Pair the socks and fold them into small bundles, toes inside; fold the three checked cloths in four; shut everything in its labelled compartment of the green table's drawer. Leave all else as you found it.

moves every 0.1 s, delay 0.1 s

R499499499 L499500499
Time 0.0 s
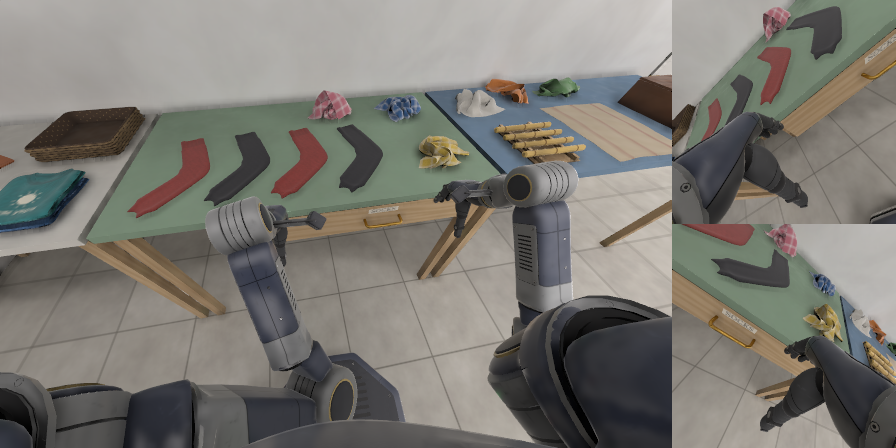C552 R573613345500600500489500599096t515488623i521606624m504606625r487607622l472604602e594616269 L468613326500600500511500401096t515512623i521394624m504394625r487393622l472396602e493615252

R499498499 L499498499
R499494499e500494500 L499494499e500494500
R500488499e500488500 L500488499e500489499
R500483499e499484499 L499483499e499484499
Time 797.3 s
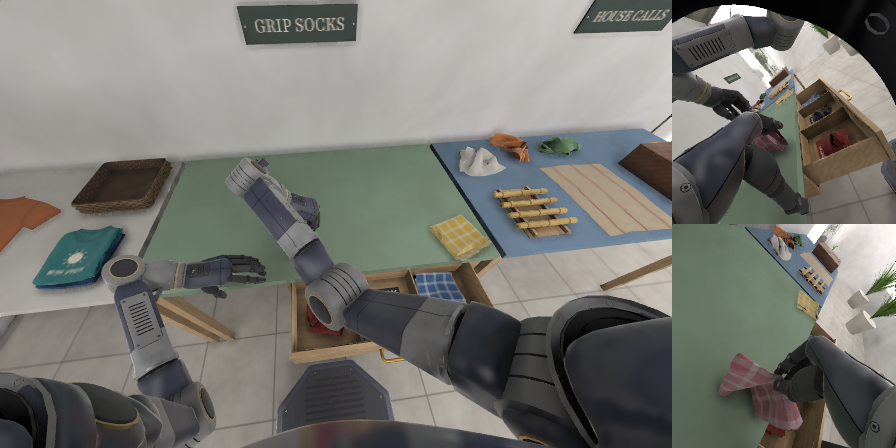C552 R478632353497600499596504527000t516538625i523554627m502550627r487547622l473549610e500601288 L438644310541591510412542478096t515518620i521392623m504388622r488387618l472390598e431632243

R501487499501495500500e496498496
R501490499501496500500e498499498
R501495499e499499499
R501498499500499500500
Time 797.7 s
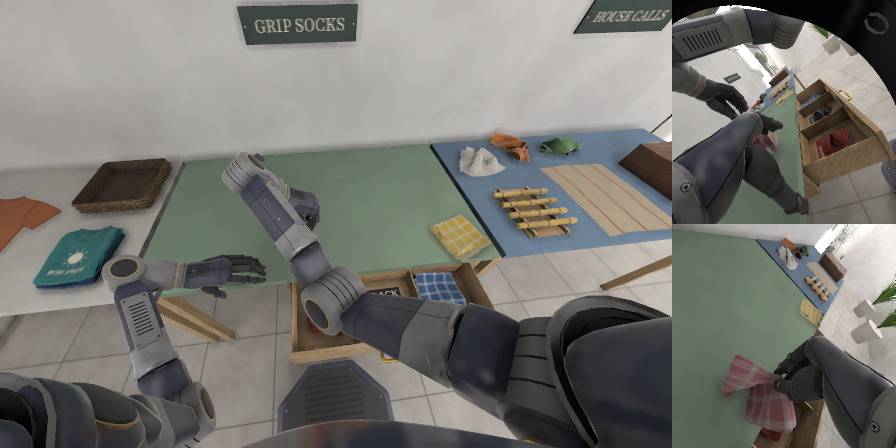C552 R477627353497600499594503534000t516538625i523554627m502550627r487547622l473549610e499600286 L438644310541591510412542479096t515518620i521392623m504388622r488387618l472390598e431632243

hold
hold
hold
hold
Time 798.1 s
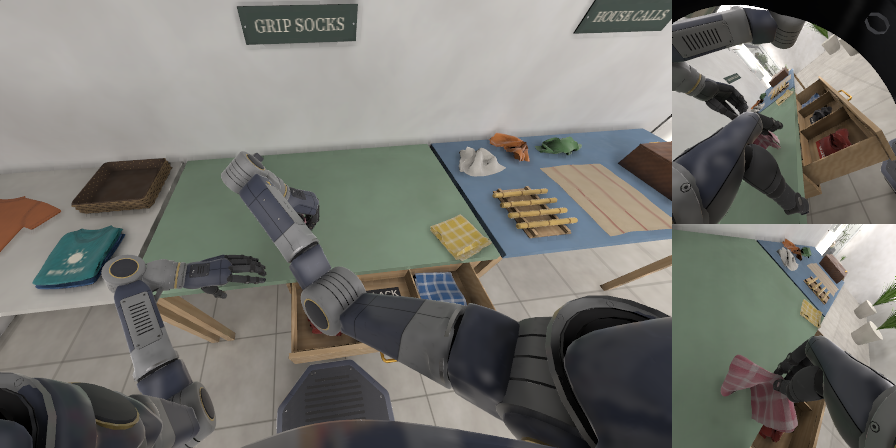C552 R477627353497600499594503534000t516538625i523554627m502550627r487547622l473549610e499600286 L438644310541591510412542479096t515518620i521392623m504388622r488387618l472390598e431632243

hold
hold
hold
hold
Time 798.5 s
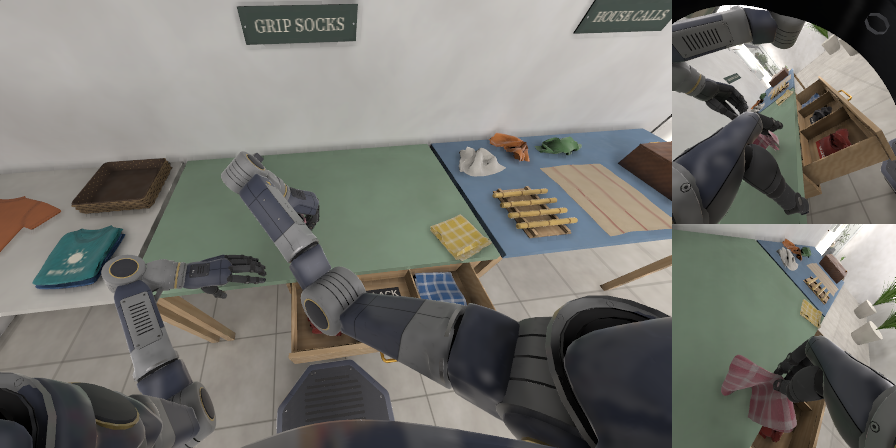C552 R477627353497600499594503534000t516538625i523554627m502550627r487547622l473549610e499600286 L438644310541591510412542479096t515518620i521392623m504388622r488387618l472390598e431632243

hold
hold
hold
hold
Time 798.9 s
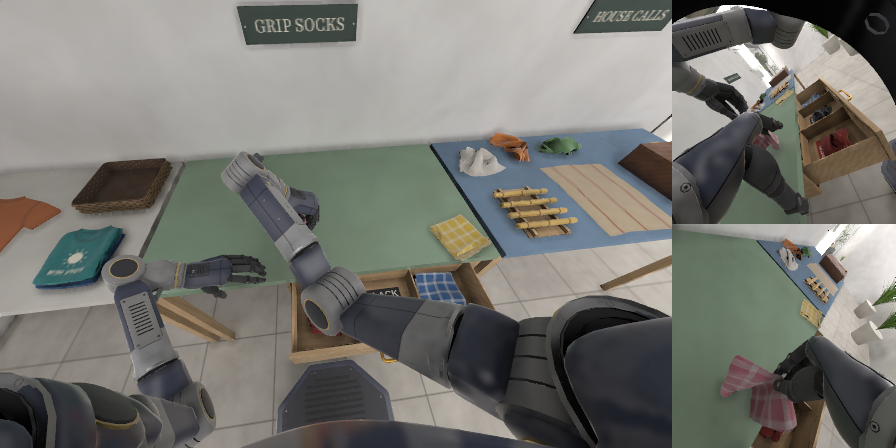C552 R477627353497600499594503534000t516538625i523554627m502550627r487547622l473549610e499600286 L438644310541591510412542479096t515518620i521392623m504388622r488387618l472390598e431632243

hold
hold
hold
hold
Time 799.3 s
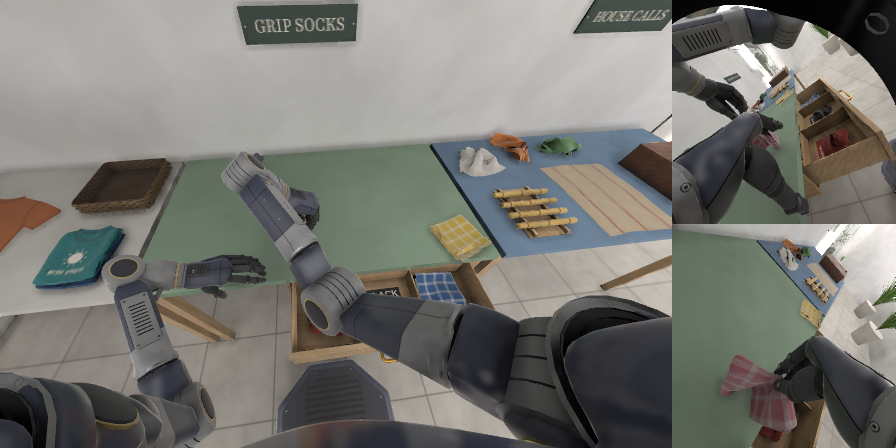C552 R477627353497600499594503534000t516538625i523554627m502550627r487547622l473549610e499600286 L438644310541591510412542479096t515518620i521392623m504388622r488387618l472390598e431632243

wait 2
R508499499500498500500
R515498499500495500500
R521498498500493499500e509516493
R526497497501491499500e509517489
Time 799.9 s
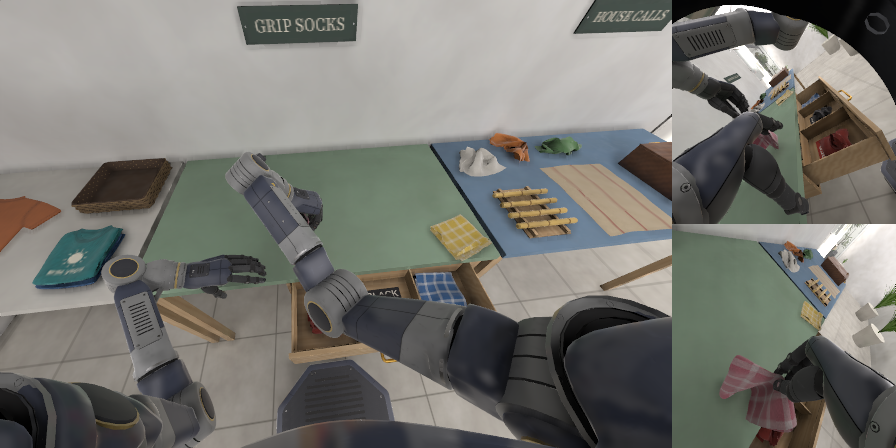C552 R480627353497600499593503538000t516538625i523554627m502550627r487547622l473549610e501603285 L438644310541591510412542479096t515518620i521392623m504388622r488387618l472390598e431632243

R528497496501490499500e508517485
R529497495501490499500e505515483
R530498495501490499500e504514482
R530498496500490498500e503512483
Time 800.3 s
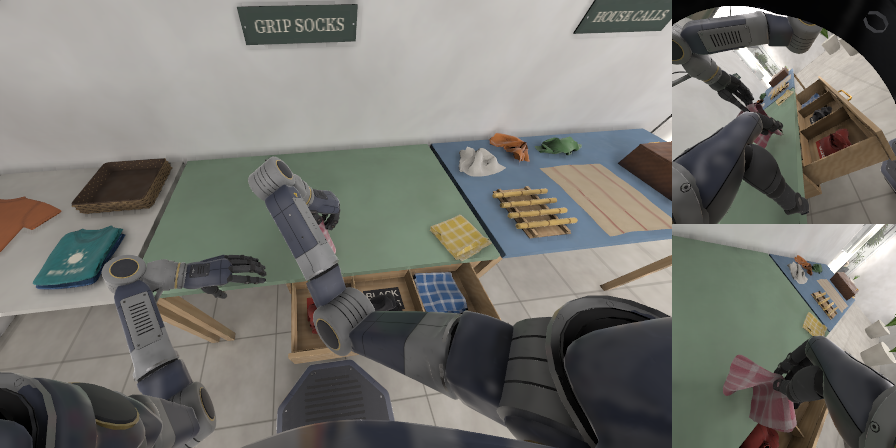C552 R492626352498600499586502551000t516538625i523554627m502550627r487547622l473549610e504611278 L438644310541591510412542479096t515518620i521392623m504388622r488387618l472390598e431632243

R530499496500491498500e505511485
R529499495501491499500e511513488
R529499494501491499500e515514491
R529500493501491499500
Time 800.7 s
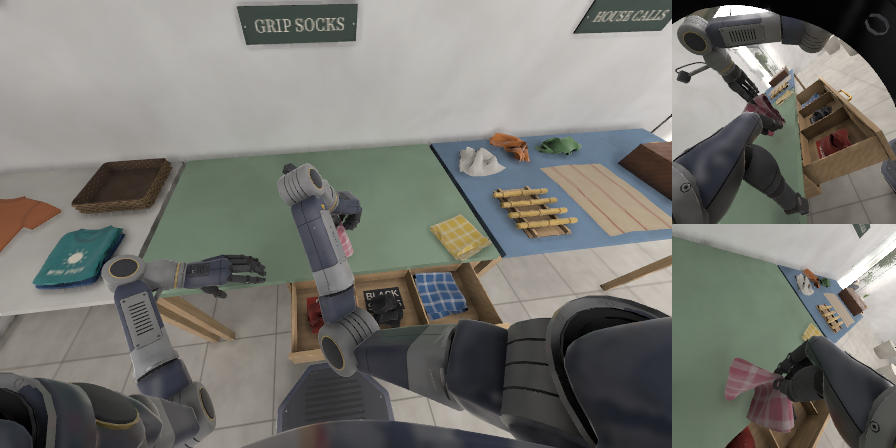C552 R505625351500600500578500563000t516538625i523554627m502550627r487547622l473549610e507616272 L438644310541591510412542479096t515518620i521392623m504388622r488387618l472390598e431632243

R530500493500491500500
R529500493500491500500
R529500492501491499500
R529500491501491499500
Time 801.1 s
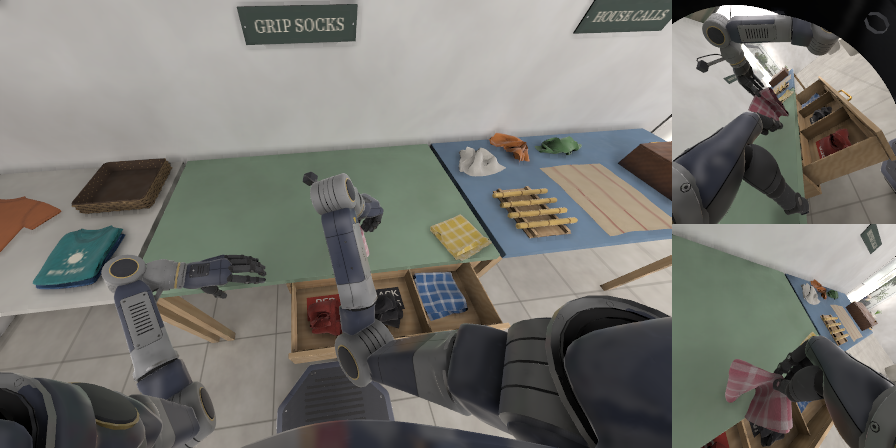C552 R517625348500600501568499573000t517539625i523554627m502550627r487547622l473549610e514623268 L438644310541591510412542479096t515518620i521392623m504388622r488387618l472390598e431632243

R529500491500491500500
R529500491500491500500
R529500491500491500500
R529500490501491500500
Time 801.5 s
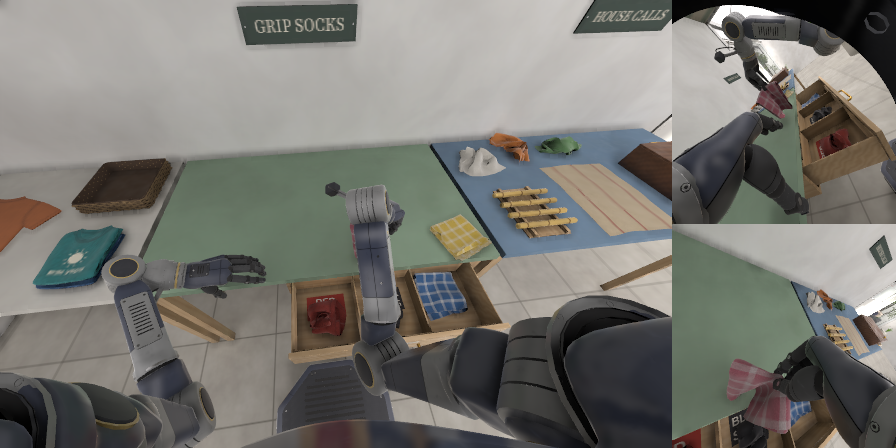C552 R529625344501600501557498582000t517539625i523554627m502550627r487547622l473549610e523627265 L438644310541591510412542479096t515518620i521392623m504388622r488387618l472390598e431632243

R528500490501491500500
R528500490500491500500
R528501490500491499500
R528501490501491499500
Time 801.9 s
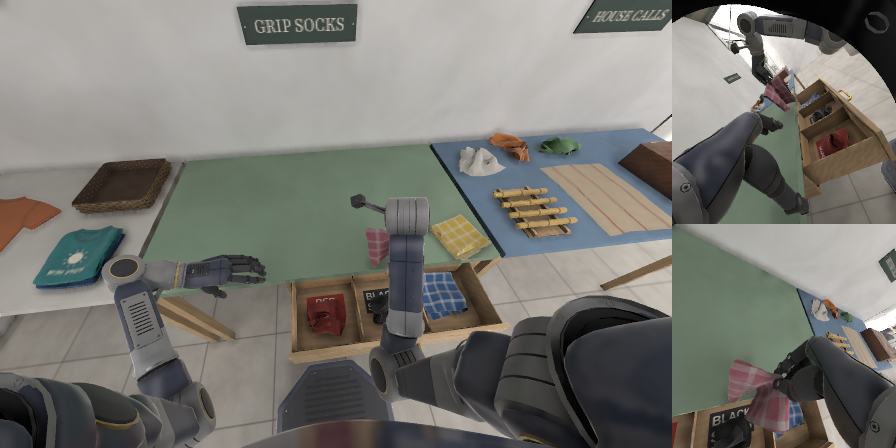C552 R542626340501600502545498589000t517539625i523555627m502550627r487547622l473549610e530631262 L438644310541591510412542479096t515518620i521392623m504388622r488387618l472390598e430632243

R529501489501491500500
R529500490500491500500
R528500490500492500500
R528501490501492500500
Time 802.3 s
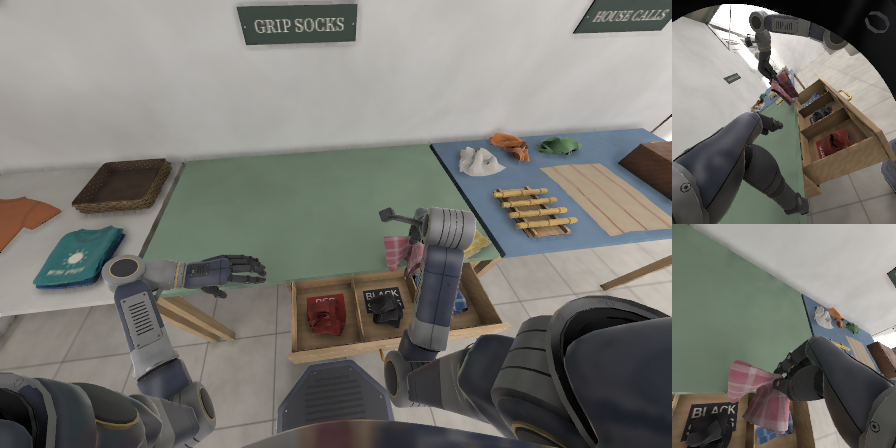C552 R554626336501600503532497595000t517539625i523555627m502549627r487547622l473549610e537632259 L438644310541591510412542479096t515518620i521392623m504388622r488387618l472390598e430632243

R528502490501492500500
R528502490500493500500
R527502490500493500500
R527503490500492500500
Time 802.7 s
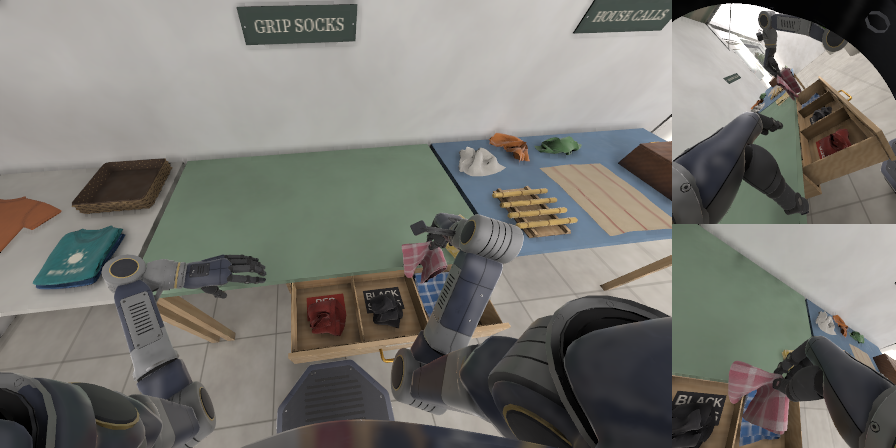C552 R566627332501600504520496598000t518539625i523555627m502549627r487547622l473549610e540633258 L437644310541591510412542479096t515518620i521392623m504388622r488387618l472390598e430632243

R528503489500493500500
R528504489501493500500
R527504489501493500500
R527504489500493500500
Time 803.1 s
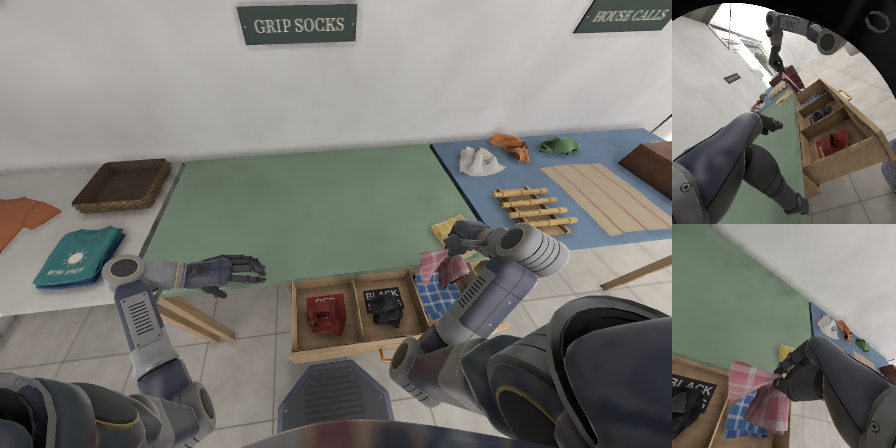C552 R578628328500600504509496599000t518539625i523555627m502549627r487547622l473549610e540633262 L437644310541591510412542479096t515518620i521392623m504388622r488387618l472390598e430632243

R527504489500492500500
R527505489500492499500
R527505489500493499500
R525504489500494500500
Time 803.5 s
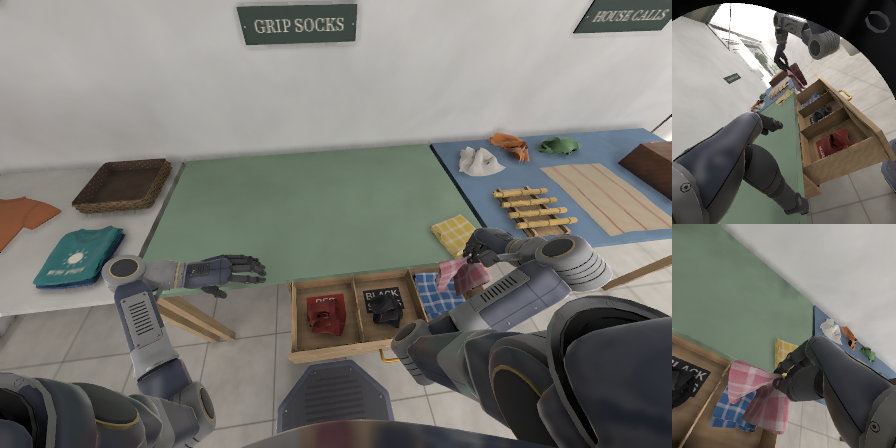C552 R590631323500600505497495600000t518539625i523555627m502549627r487547622l473549610e543631271 L437644310541591510412542479096t515518620i521392623m504388622r488387618l472390598e430632243

R520503491500495500500
R515503494500496500500
R508501496
R502500498500499499500
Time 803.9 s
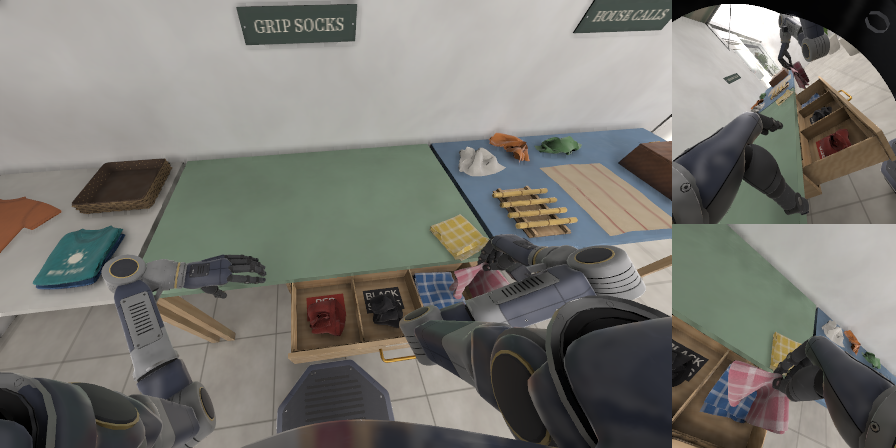C552 R599632320499600505489495599000t518539625i523555627m502549627r487547622l473549610e548629278 L437644310541591510412542479096t515518620i521392623m504388622r488387618l472390598e430632243

hold
R499499499500500500500
hold
hold
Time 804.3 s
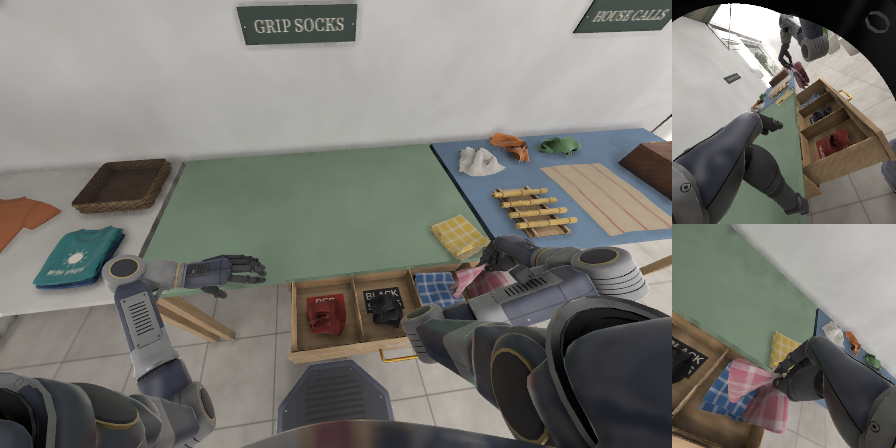C552 R599633319500600505489495599000t518539625i523555627m502549627r487547622l473549610e548629278 L437644310541591510412542479096t515518620i521392623m504388622r488387618l472390598e430632243

hold
hold
hold
hold
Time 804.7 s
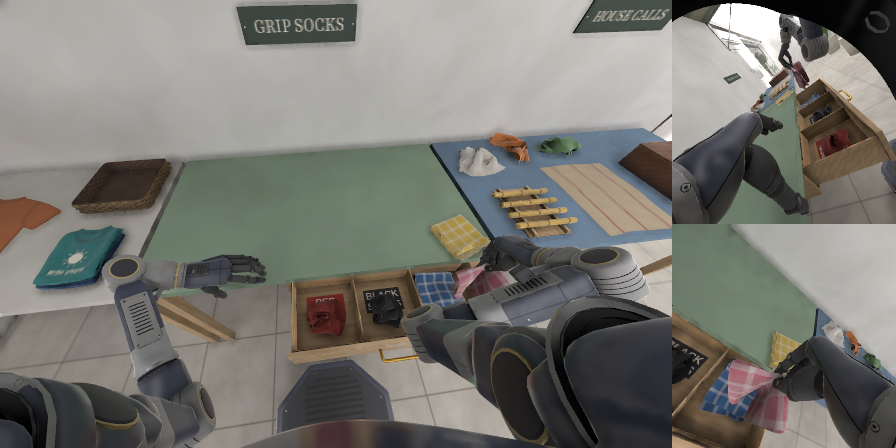C552 R599632319500600505489495599000t518539625i523555627m502549627r487547622l473549610e548629278 L437644310541591510412542479096t515518620i521392623m504388622r488387618l472390598e430632243

hold
hold
hold
hold
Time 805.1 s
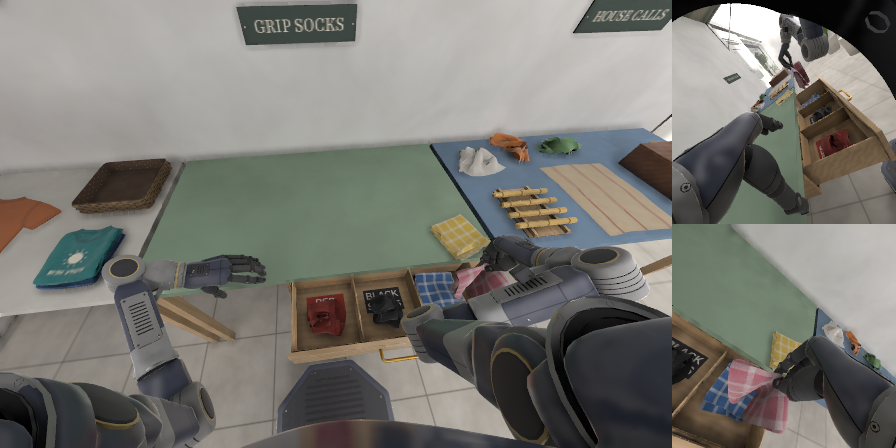C552 R599632319500600505489495599000t518539625i523555627m502549627r487547622l473549610e548629278 L437644310541591510412542479096t515518620i521392623m504388622r488387618l472390598e430632243

hold
hold
hold
hold
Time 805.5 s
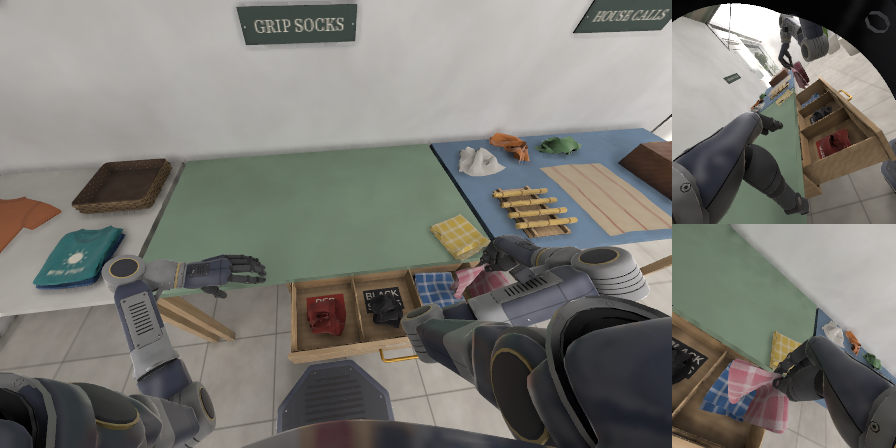C552 R599632319500600505489495599000t518539625i523555627m502549627r487547622l473549610e548629278 L437644310541591510412542479096t515518620i521392623m504388622r488387618l472390598e430632243

hold
hold
hold
hold
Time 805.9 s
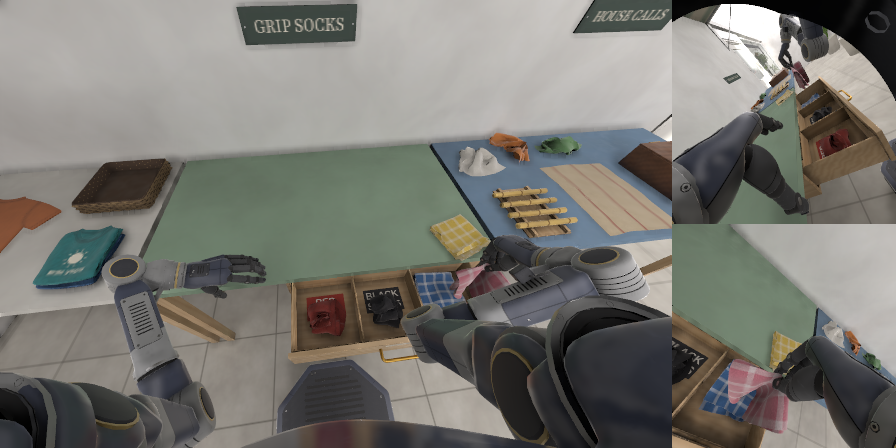C552 R599632319500600505489495599000t518539625i523555627m502549627r487547622l473549610e548629278 L437644310541591510412542479096t515518620i521392623m504388622r488387618l472390598e430632243

R500500499
R500504499499500500500
R500508499497500500500
R500512500495500499500
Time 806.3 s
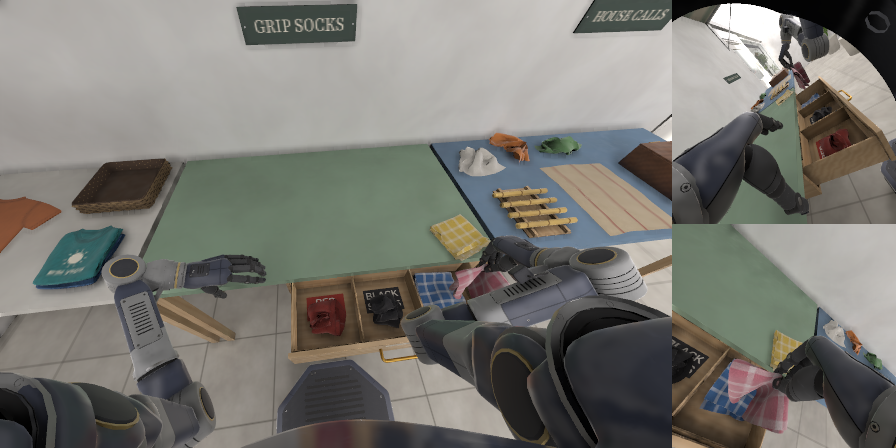C552 R599634319500600504489496599000t518539625i523555627m502549627r487547622l473549610e548629278 L437644310541591510412542479096t515518620i521392623m504388622r488387618l472390598e430632243

R500514500494500499500
R500515499493500499500
R500515499493500499500
R500515499492500499500
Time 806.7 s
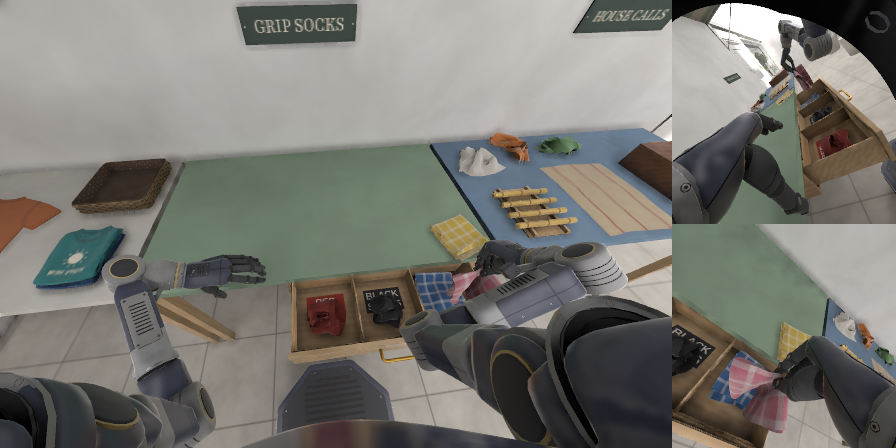C552 R599640319501600494489506599000t518539625i523555627m502549627r487547622l473549610e547630275 L437644310541591510412542479096t515518620i521392623m504388622r488387618l472390598e430632243

R500514500492500499500
R500513500491500499500e498499503
R500513499491500499500e498499504
R500513500491500499500
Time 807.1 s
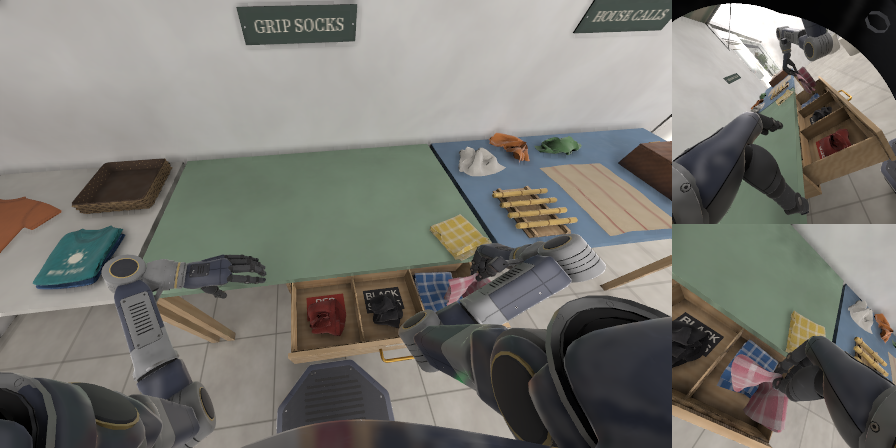C552 R599647319502598480489520597000t518539625i523555627m502549627r487547622l473549610e547630275 L437644310541591510412542479096t515518620i521392623m504388622r488387618l472390598e430632243

R499512500491500498500
R500511500491500498500
R500510500490500499500
R500509500490500499500
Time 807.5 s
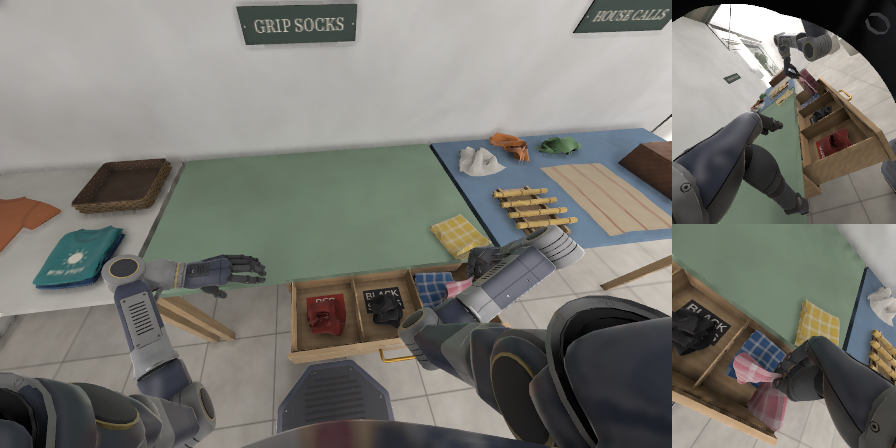C552 R599652319504594467490534594000t518539625i523555627m502549627r487547622l473549610e547629276 L437644310541591510412542479096t515518620i521392623m504388622r488387618l472390598e430632243

R500509500491499499500
R500509499491500499500
R500508499491500498500
R500507500491500498500
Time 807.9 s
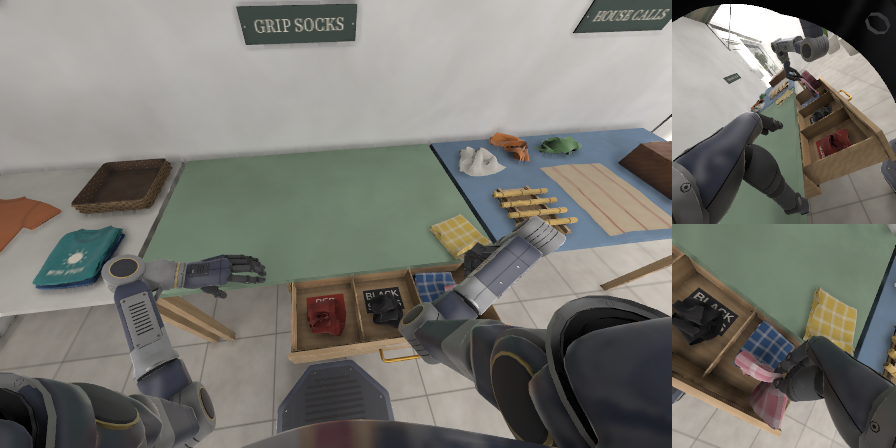C552 R599656318505588453490547588000t518539625i523555627m502549627r487547622l473549610e547629278 L437644310541591510412542479096t515518620i521392623m504388622r488387618l472390598e430632243

R500506500491500499500
R500505500493500499500
R500503500495500499500
hold
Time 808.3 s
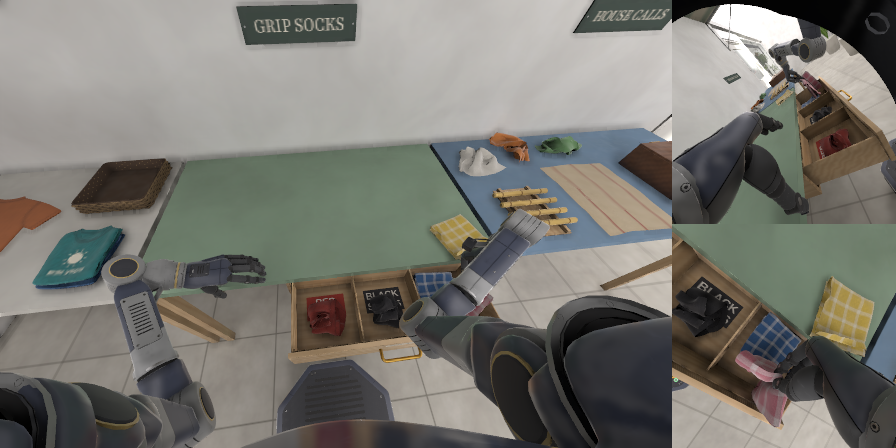C552 R600659318507582443491558581000t518540625i523555627m502549627r487547622l473549610e548628280 L437644310541591510412542479096t515518620i521392623m504388622r488387618l472390598e430632243

hold
hold
hold
R499500499
R498500499
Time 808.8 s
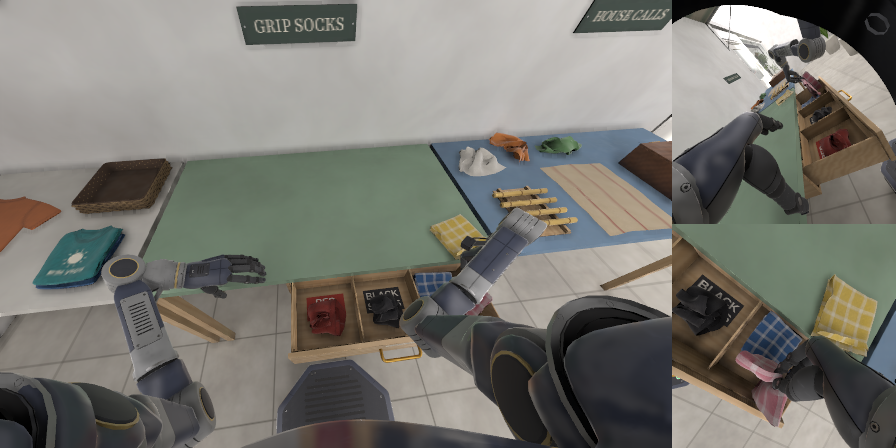C552 R600659318507581442491559580000t518540625i523555627m502549627r487547622l473549610e548627281 L437644310541591510412542479096t515518620i521392623m504388622r488387618l472390598e430632243

hold
hold
hold
hold
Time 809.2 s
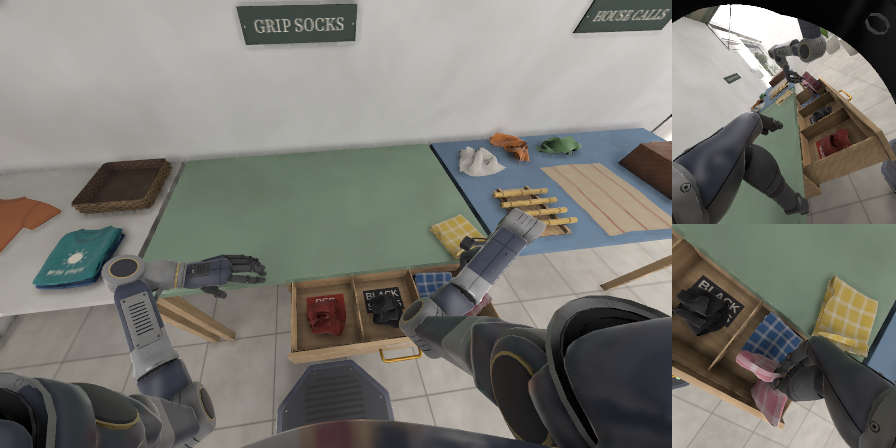C552 R599659318507581442491559580000t518540625i523555627m502549627r487547622l473549610e548628280 L437644310541591510412542479096t515518620i521392623m504388622r488387618l472390598e430632243

hold
hold
hold
hold
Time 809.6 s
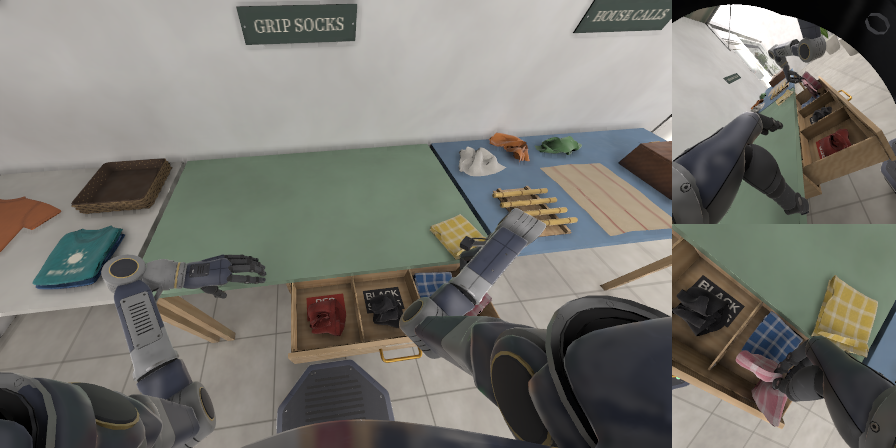C552 R599659318507581442491559580000t518540625i523555627m502549627r487547622l473549610e548628280 L437644310541591510412542479096t515518620i521392623m504388622r488387618l472390598e430632243

hold
hold
hold
hold
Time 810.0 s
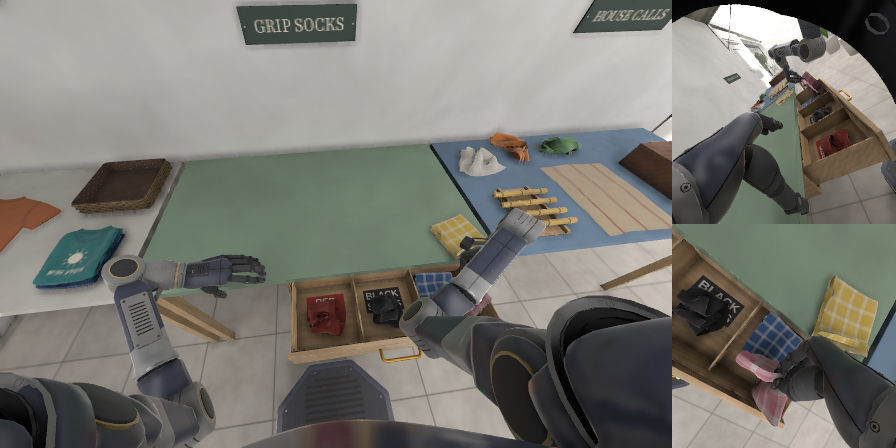C552 R599659318507581442491559580000t518540625i523555627m502549627r487547622l473549610e548628280 L437644310541591510412542479096t515518620i521392623m504388622r488387618l472390598e430632243

hold
hold
hold
hold
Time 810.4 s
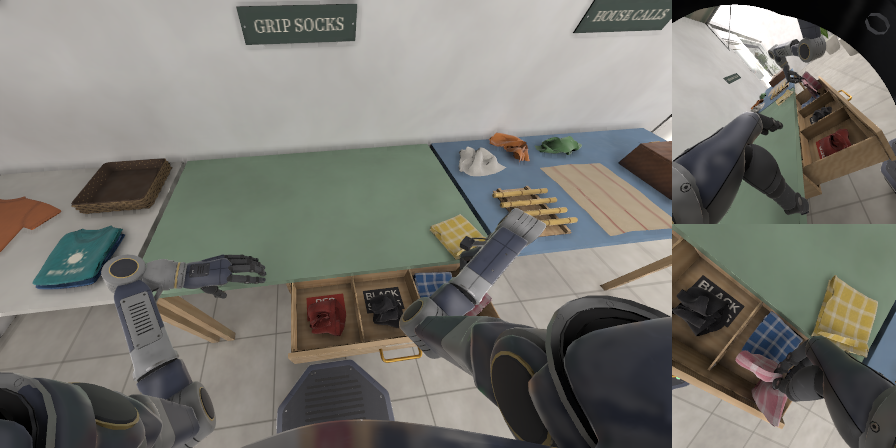C552 R599659318507581442491559580000t518540625i523555627m502549627r487547622l473549610e548628280 L437644310541591510412542479096t515518620i521392623m504388622r488387618l472390598e430632243

hold
hold
hold
Ri497491497m501502499r501506500l499505500
Ri498502500m501507500
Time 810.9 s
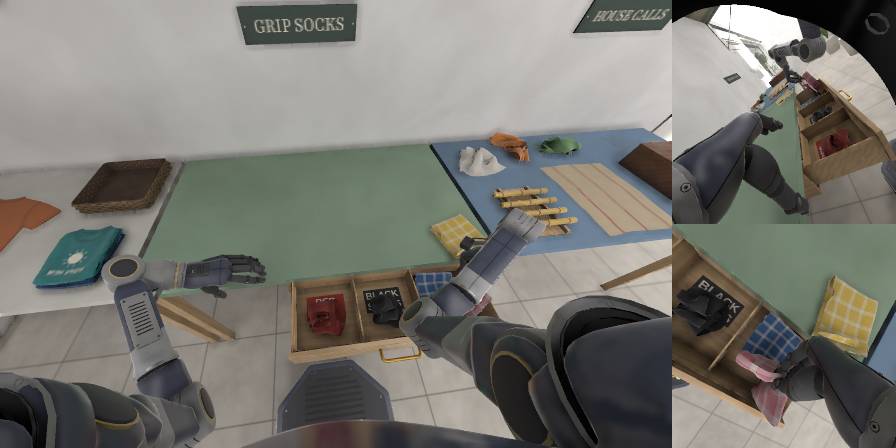C552 R599659318507581442491559580000t518540625i523555627m502549627r487547622l473549610e548628280 L437644310541591510412542479096t515518620i521392623m504388622r488387618l472390598e430632243

Ri499501500m501507501r501506500l499505500
Ri500497499m502507500r500506500l500506500
Ri499491498m501505499r500506500l500506500
Rr499506499l500506500
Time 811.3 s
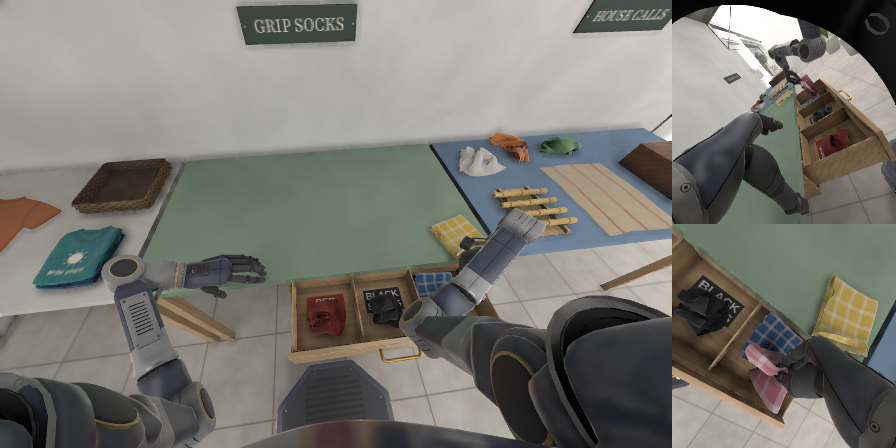C552 R599659318507581442491559580000t517555620i523569629m503564629r488555622l472556609e548628280 L437644310541591510412542479096t515518620i521392623m504388622r488387618l472390598e430632243

Rm500498498r499507500l501507500
Rm501496497l501507500
hold
hold
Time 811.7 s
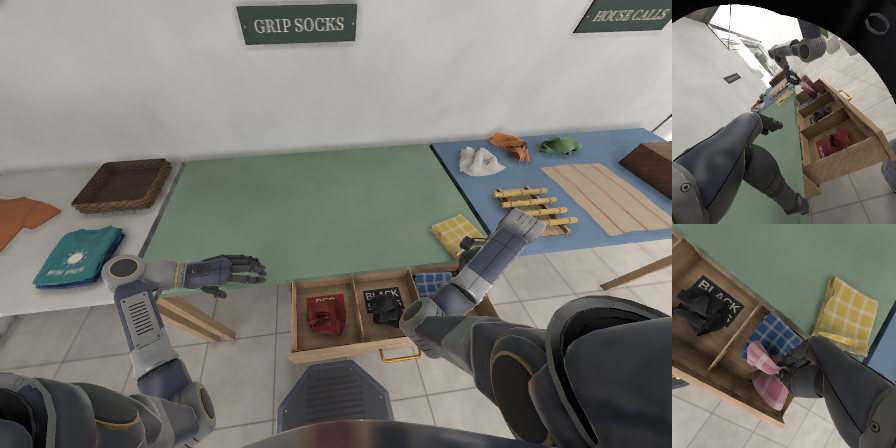C552 R599659318507581442491559580000t517556619i523570629m504566627r487563622l473565610e548628280 L437644310541591510412542479096t515518620i521392623m504388622r488387618l472390598e430632243

Rr500501500
hold
hold
hold
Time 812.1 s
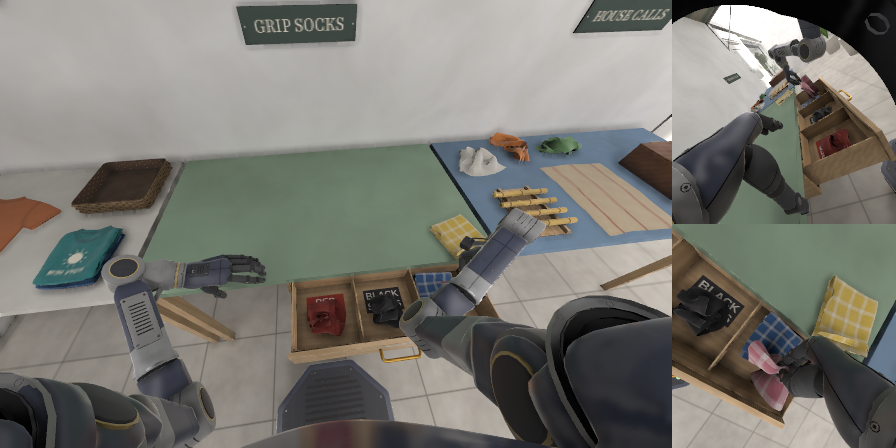C552 R599659318507581442491559580000t517557619i523571629m504566627r487564622l473566610e548628280 L437644310541591510412542479096t515518620i521392623m504388622r488387618l472390598e430632243

hold
hold
hold
hold
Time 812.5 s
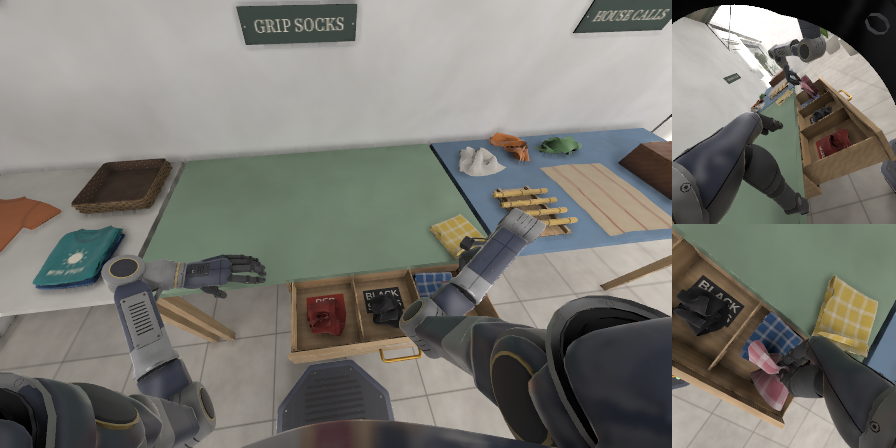C552 R599659318507581442491559580000t517557619i523571629m504566627r487564622l473566610e548628280 L437644310541591510412542479096t515518620i521392623m504388622r488387618l472390598e430632243

hold
hold
hold
hold
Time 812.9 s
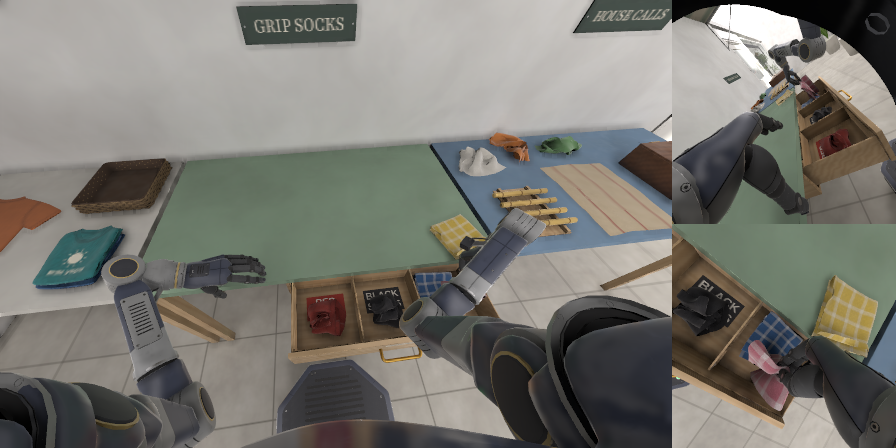C552 R599659318507581442491559580000t517557619i523571629m504566627r487564622l473566610e548628280 L437644310541591510412542479096t515518620i521392623m504388622r488387618l472390598e430632243

hold
hold
hold
hold
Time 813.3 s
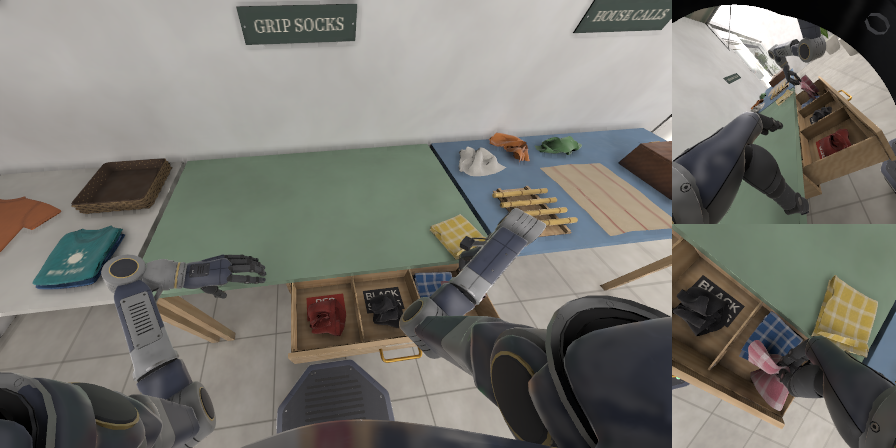C552 R599659318507581442491559580000t517557619i523571629m504566627r487564622l473566610e548628280 L437644310541591510412542479096t515518620i521392623m504388622r488387618l472390598e430632243

hold
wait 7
Re507502495
Re511504491
Re511503491
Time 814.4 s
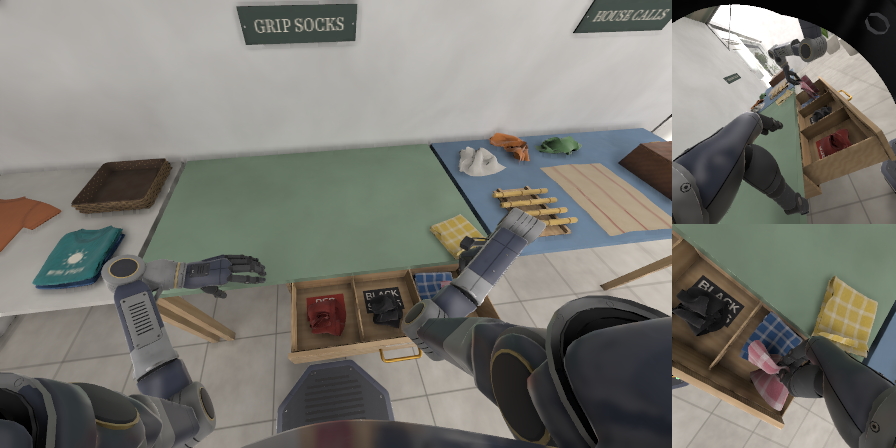C552 R599659318507581442491559580000t517557619i523571629m504566627r487564622l473566610e549628279 L437644310541591510412542479096t515518620i521392623m504388622r488387618l472390598e430632243

Re510503492
R500498498502500501500
R500494498504501501500
R500490498507501501500
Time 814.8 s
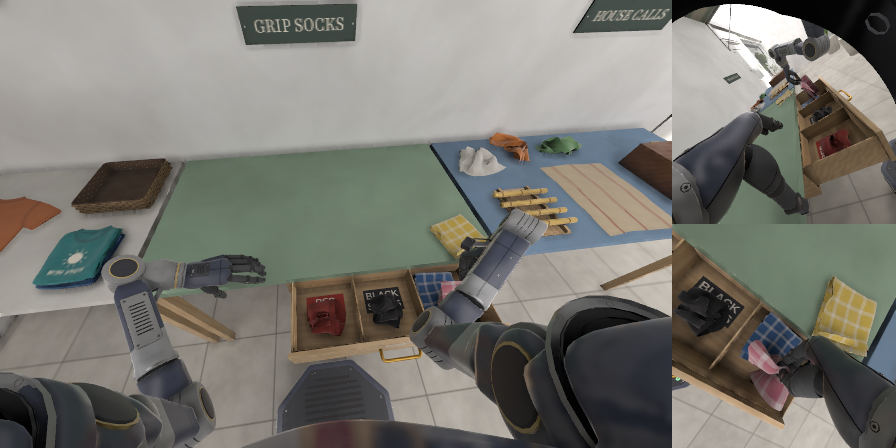C552 R599658318506582443491557582000t517557619i523571629m504566627r487564622l473566610e553629276 L437644310541591510412542478096t515518620i521392623m504388622r488387618l472390598e430632243

R500488497510501501500
R501487497511502501500e501503489
R501486497512502501500
R501487496512502501500
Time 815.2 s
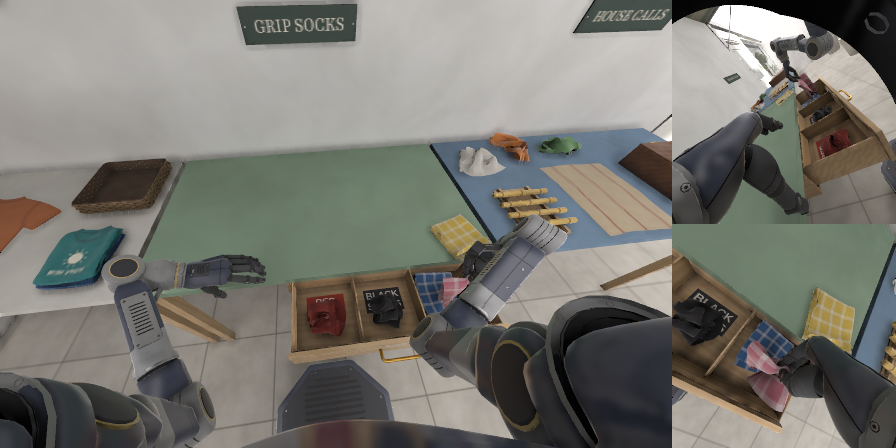C552 R599654318504590456492544589000t517557619i523571629m504566627r487564622l473566610e553630273 L437644310541591510412542479096t515518620i521392623m504388622r488387618l472390598e430633243

R500487497512501501500
R500487496511501501500
R500487496512502501500
R500488496512503501500
